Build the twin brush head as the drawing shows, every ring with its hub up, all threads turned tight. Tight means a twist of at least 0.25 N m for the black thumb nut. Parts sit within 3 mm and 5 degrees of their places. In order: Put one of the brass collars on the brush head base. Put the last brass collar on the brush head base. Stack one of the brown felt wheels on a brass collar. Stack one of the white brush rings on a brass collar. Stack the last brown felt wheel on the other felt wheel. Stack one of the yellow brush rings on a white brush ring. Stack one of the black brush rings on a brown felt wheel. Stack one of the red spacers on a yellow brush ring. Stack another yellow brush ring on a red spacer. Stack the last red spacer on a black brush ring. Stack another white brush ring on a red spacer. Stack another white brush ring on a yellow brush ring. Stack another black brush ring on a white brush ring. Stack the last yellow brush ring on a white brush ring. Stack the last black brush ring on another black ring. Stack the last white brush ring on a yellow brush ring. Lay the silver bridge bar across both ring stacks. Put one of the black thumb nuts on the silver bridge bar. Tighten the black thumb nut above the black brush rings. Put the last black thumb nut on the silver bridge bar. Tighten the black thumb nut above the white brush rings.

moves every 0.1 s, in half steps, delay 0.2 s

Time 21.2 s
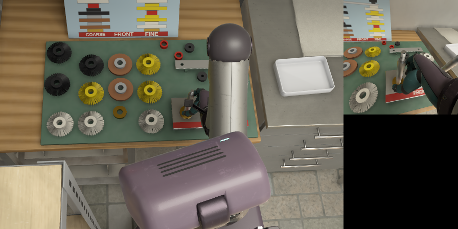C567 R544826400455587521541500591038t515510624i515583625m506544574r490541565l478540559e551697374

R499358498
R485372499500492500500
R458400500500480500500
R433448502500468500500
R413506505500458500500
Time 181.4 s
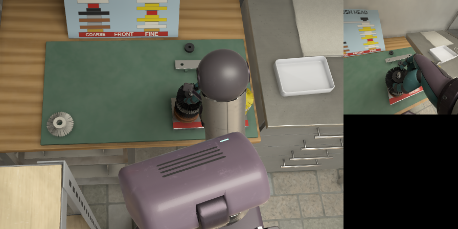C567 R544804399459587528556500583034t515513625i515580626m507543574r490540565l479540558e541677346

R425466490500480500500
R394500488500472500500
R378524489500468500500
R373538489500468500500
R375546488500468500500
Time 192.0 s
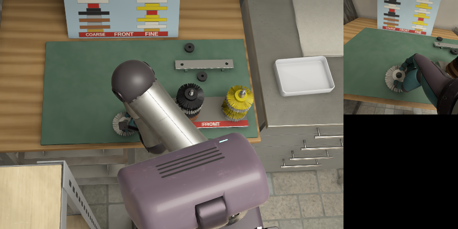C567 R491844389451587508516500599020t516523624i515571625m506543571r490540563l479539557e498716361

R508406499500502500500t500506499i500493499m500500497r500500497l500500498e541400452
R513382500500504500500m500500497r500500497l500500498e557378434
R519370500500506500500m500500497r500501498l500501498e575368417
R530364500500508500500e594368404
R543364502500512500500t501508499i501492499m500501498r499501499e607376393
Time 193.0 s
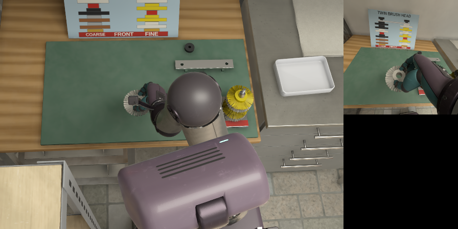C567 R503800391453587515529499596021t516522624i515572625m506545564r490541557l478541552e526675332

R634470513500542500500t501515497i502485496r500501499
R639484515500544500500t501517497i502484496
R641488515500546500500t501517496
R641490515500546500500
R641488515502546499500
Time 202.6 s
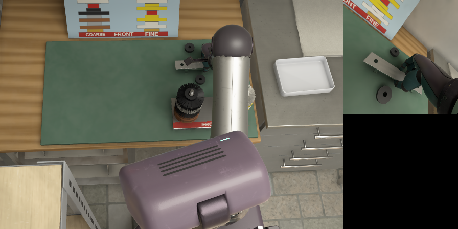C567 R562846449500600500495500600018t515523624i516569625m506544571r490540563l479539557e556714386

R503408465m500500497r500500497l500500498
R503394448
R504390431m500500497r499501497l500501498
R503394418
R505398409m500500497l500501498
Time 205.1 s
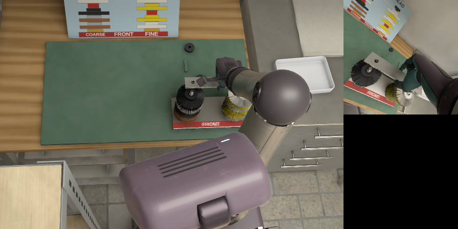C567 R564797405501600500494500600019t515524624i515569625m506545562r490543556l478542551e565670332

R499500485501498496500
R499500485501498496500
R499500485501496496500
R502500487
R502502489
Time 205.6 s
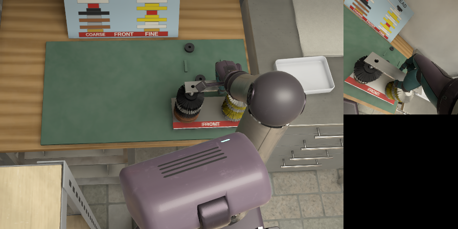C567 R564797403504600500492500600019t515524624i515569625m506545562r490543556l478542551e562670331

R503504490499498498500
R502504493
R501504496499500498500
R501502497500504500500
R501502497500508500500
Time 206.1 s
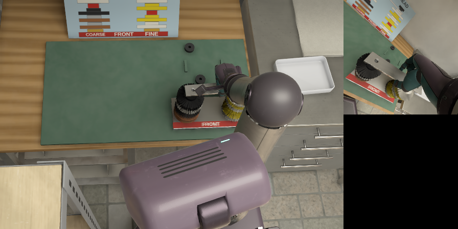C567 R564798401506600500490501600019t515524624i515569625m506545562r490543556l478542551e561669330

R501500497500512500500
R501500497502512499500
R499500498502512499500
hold
R499500498500500500500
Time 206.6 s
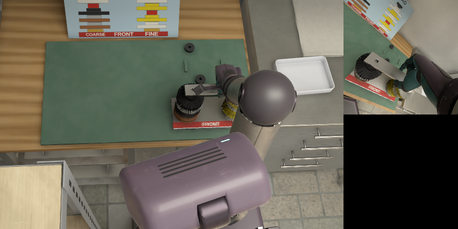C567 R564798401506600500496501600019t515524624i515569625m506545562r490543556l478542551e557670331

R499500498500494500500
R499500498500490500500
R500500500500488500500
R503500501501488502500
hold
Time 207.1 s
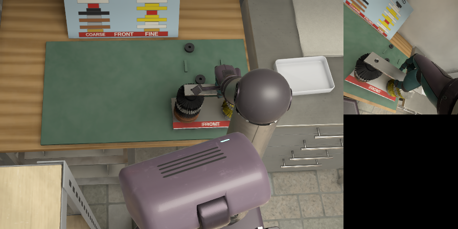C567 R564799401506600500496500600019t515524624i515569625m506545562r490543556l478542551e557670332

R502502499499494504500
R501504497499498504500
R501504497500500506500
R501502497499502504500
R502502495499504504500
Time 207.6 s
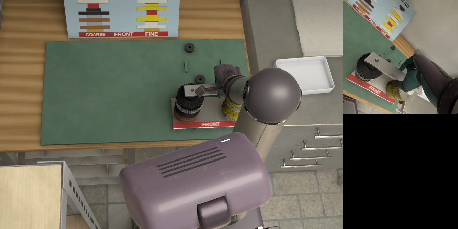C567 R564800401504600500490500600019t515524624i515569625m506545562r490543556l478542551e561670333

R501500496499508504500
R501502496501510502500
R501500496501510502500
R502500495501510502500
hold
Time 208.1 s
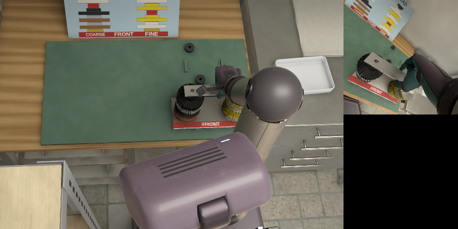C567 R564800401502600500495500600019t515524624i515569625m506545562r490543556l478542551e561670334

R504500499501500502500
R502502499501494502500
R503502501500490500500
R502502499500492500500
R500504500500498500500
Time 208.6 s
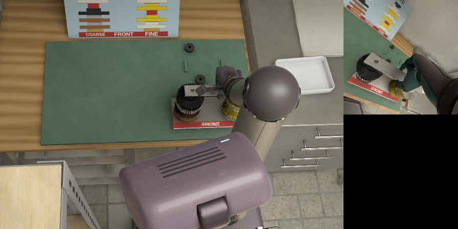C567 R564801400500600500497500600019t514524624i515569625m506545562r490543556l478542551e561671334

R499504498
hold
hold
hold
hold
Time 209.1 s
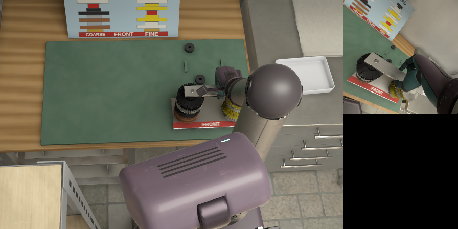C567 R564802401500600500494500600019t515524624i515569625m506545562r490543556l478542551e562671335

hold
R501506497
R501512497
R501518497
R501516497
R501512497
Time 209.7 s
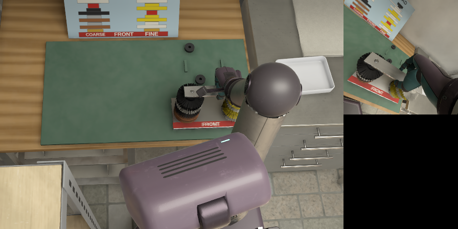C567 R564803401500600500494500600019t515524624i515569625m506545562r490543556l478542551e562671337

R501506497t501516496i502485496
Rt500505499i500495499
Rt500499500i500501500
Rt500497500i500503500
Rt500495500i500505500
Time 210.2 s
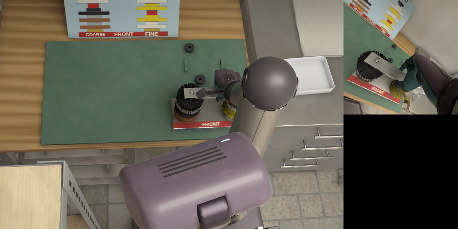C567 R564805401500600500494500600019t515523624i515569625m506545562r490543556l478542551e561673340

Rt500493500i500508500m500499505r500499502l500498504
R501498497t500495500i500506500m500498507r500498506l500499503
Ri500503500m500499509r500500505l501498505
Rm500500506r500499503l501500503
Rm500500504r500500502l500500503
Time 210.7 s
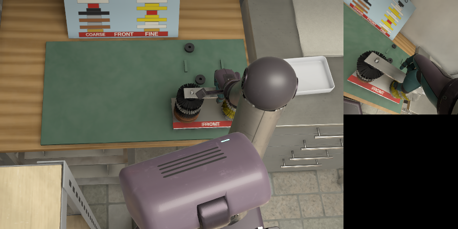C567 R564805401500600500494500600030t515516624i515578625m506544567r490541559l478540554e561673340

R502496499m500500502r500500502l500500502
R502484499r500500502
R500468500m500500501r500500502l500500501
R499452503499500503500r500500502l500500501
R498444507499502503500r500500502e516482435
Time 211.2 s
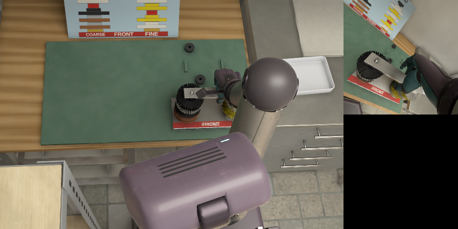C567 R564805401500600500494500600031t515515624i515578625m506543573r490541564l478540558e561672339

R499442515499504504500r500499501e522486442
R494466544501510510500e526500491
R488498580500516519500l501499501e533518552
R481536604500520523500e520538605
R478560613500520525500e502552628
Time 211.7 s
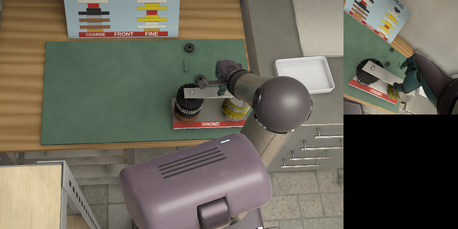C567 R563794404498600500496500600031t515515624i515578625m506543574r490540566l478540559e565669328

R479572609502520525500e490562635
R480578607504520524500
R480580602504520524500
R480584602506520523500
R480584602506520523500
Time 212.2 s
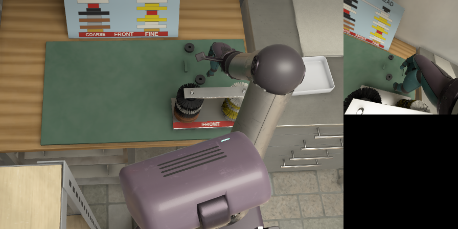C567 R558806427480598501511501599031t515515624i515578625m506543574r490540566l479539560e568680353

R480584602505520521500
R480584602507520521500
R479582598508520523500
R480576589509520520500
R483566580508518518500
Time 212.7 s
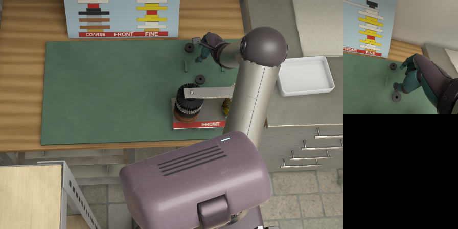C567 R553823449464593508525501597031t515515624i515578625m506543574r490540566l479539560e569699375

R489550559506514513500
R493536541505508509500
R495518523504504505500
R498508511
hold
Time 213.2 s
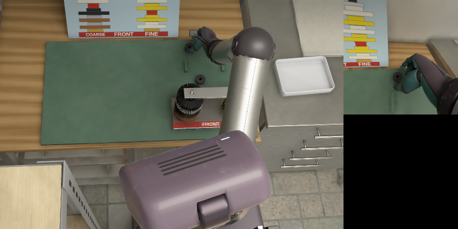C567 R550837465454587517535501594031t515515624i515578625m506543574r490540566l479539560e569716386

hold
hold
R501508497e487508505
R501520497500502500500e486518509
R502532499e488528513
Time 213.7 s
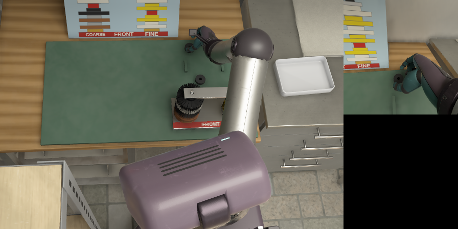C567 R549838467453587518536500593031t515515624i515578625m506543574r490540566l479539560e569718387

R502538499
R502536499
R502528499
R501518497
hold
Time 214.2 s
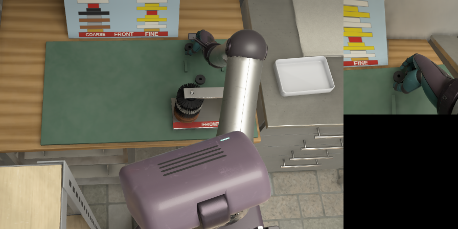C567 R549845467453587518537500593031t515515624i515578625m506543574r490540566l479539560e567724389

hold
hold
Rt500506500i500494500
Rt500512500i500488500
Rt500512500i500488500
Rt501501500i501497500
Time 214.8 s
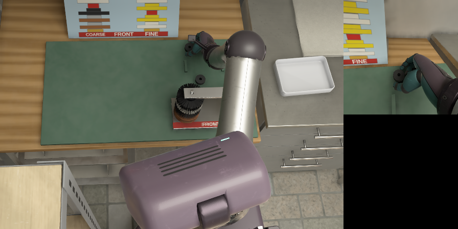C567 R550846467454587518537500593026t515518624i515575625m506543574r490540566l479539560e567725390

Rt501505498i502493498m500500499r500500499l500501499
Rt501511497i502488497m500500497r500500497l501500497
R500496500t501514497i501487497l501500497
R499484498t501515497i501487497m500500497r500500497l501500497
R501466496500498500500m500500497r500500497l500500497
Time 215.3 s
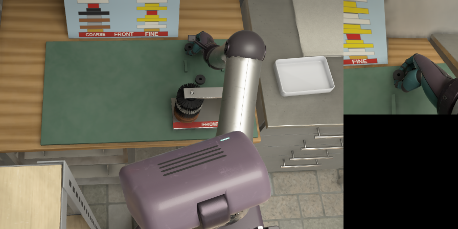C567 R550846467454587518537500593018t515523624i516569625m507543572r490540564l479539558e567725390

R502442487500494500500m500500497r500500497
R502422476500490500500i502486496m500500497r500500497l500500498
R504408456500480500500m500500497r500501497l500501498
R503402435500470500500e590424437
R504406420501462502500m500500497r500501498l500501498e617434423
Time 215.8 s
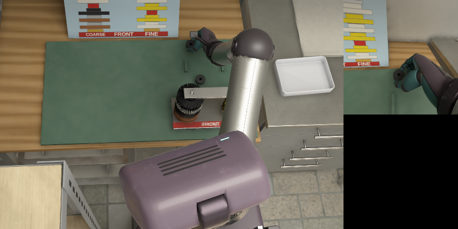C567 R550837465453587516533500594018t515524624i515568625m507543567r490540560l479539554e569718387

R504416408501458502500e637452412
R503422399501458502500e637464406
R504424395500460500500m500501499r499501499l500501499
R504426391500466500500
R502430385500474500500
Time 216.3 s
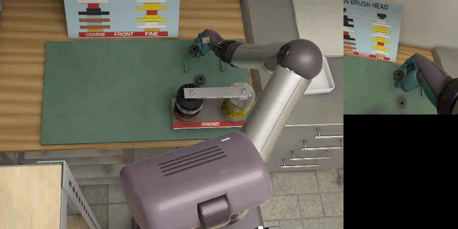C567 R550818447450587504507500600018t515524624i515568625m507543564r490541557l478540552e591705371

R502432383m500501499r500502499
R499432382499496503500e482420405
R502432383499504503500e475420397
R502434383498510501500e463422392
R502446391500512500500e451430401
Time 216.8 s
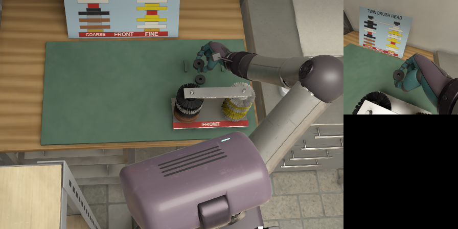C567 R551802421450587498495500600019t515524624i515568625m507545563r490543556l478541551e595686347

R501460404498514501500e450444416
R499482430e465466447
R501500455498506501500
R500508477
R501506489500502500500
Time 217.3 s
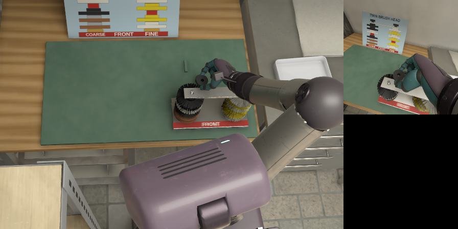C567 R551794404450587502503500600019t515524624i515568625m507545563r490543556l478541551e587676332

R500502494
hold
hold
hold
R499500498
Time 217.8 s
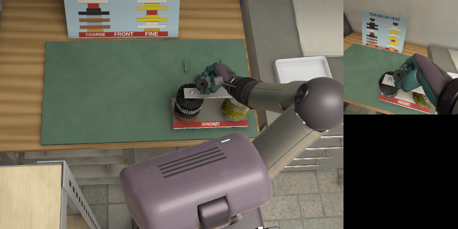C567 R551795402450587502504500600019t515524624i515568625m507545563r490543556l478541551e586675331

R497500497
R492502496
R490502495
R487502494
R487502494
R487502494
R487502494
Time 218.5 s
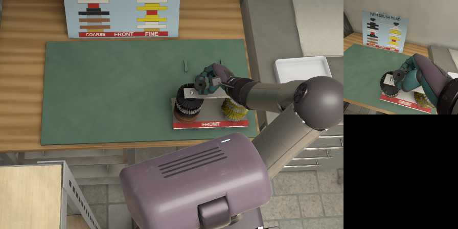C567 R550796401450587502504500600019t515524624i515568625m507545563r490543556l478541551e586675332

R487502494
R487500492
R487500492
R487502494
R490502495
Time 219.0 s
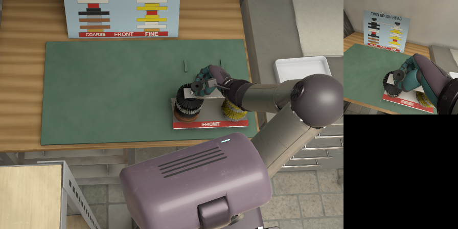C567 R547796401450587502504500600019t515524624i515568625m507545563r490543556l478541551e584675333

R492504494
R494506496
R496508495
R499508498
R499506498
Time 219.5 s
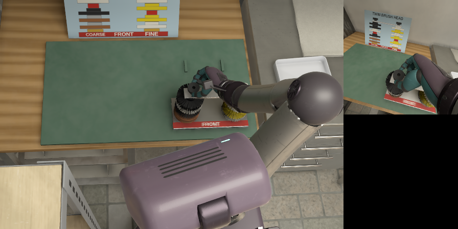C567 R545797400450587502504500600019t515524624i515568625m507545563r490543556l478541551e583675334

R499506498
R499506498
R499508498
R501510497
R501510497
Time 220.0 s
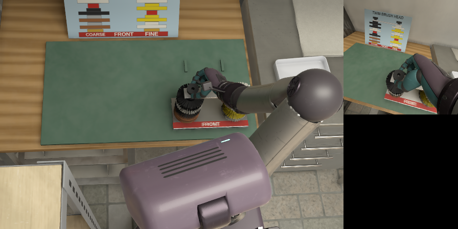C567 R544799400450587502504500600019t515524624i515568625m507545563r490543556l478541551e583676336

hold
hold
R501502497
hold
hold
R501498497
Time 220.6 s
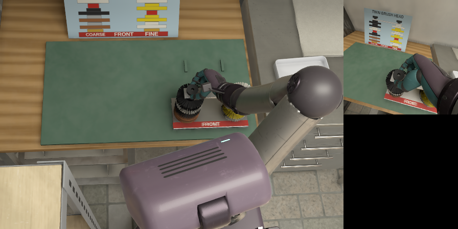C567 R544800400450587502504500600018t515524624i515569625m507545563r490543556l478541551e584677338

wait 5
Rt500508499i501493499
R501498497t500501500i500499500
R501496497t500498500i500502500
R499496498t500496500i500504500
R499496498500494500500t500491500i500509500m500499502r500499502l500499501
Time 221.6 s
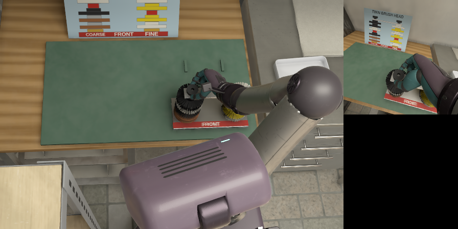C567 R544800400450587502504500600020t515523624i515570625m507545563r490543556l478541551e584677338

R497498499501488497500t500486500i500514500m500499506r500498504l500499503
R498498501500480494500t500489500r500497505
R496498501501472489500t500494500m500500506r500499506l501499505
R497498503502464487500m500500506
R496498501504458486500r500500504l500500503
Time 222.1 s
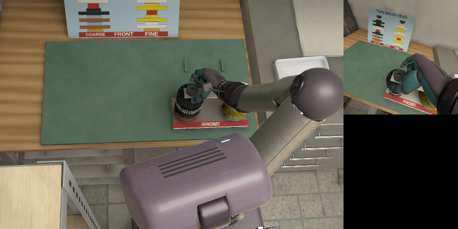C567 R544800400453588497494500600041t515509624i515585625m507544569r490540561l478540555e586677337

R496498501504456486500l500500502
R494498502506456485500m500500501r500500502
R494500500506456485500r500500501
R494498500506454485500l501500501
R494498500507454485500
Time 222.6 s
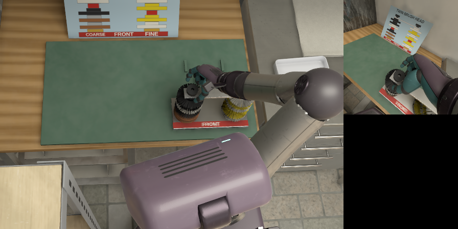C567 R543800400464592488467500594042t515508625i515585625m507544574r490540566l478539558e588678338

R493498498508454487500
R495500498508456487500
R495500498511456488500
R495500498511456488500
R495498498511454490500
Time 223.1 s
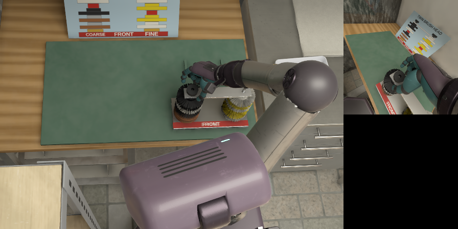C567 R542800400479596483437500578042t515508625i515585625m507544574r490540566l479539559e583678341

R494498496511454490500e498504511
R494498496514454491500
R494498496514456491500
R494498496514456493500
R494500496514456493500
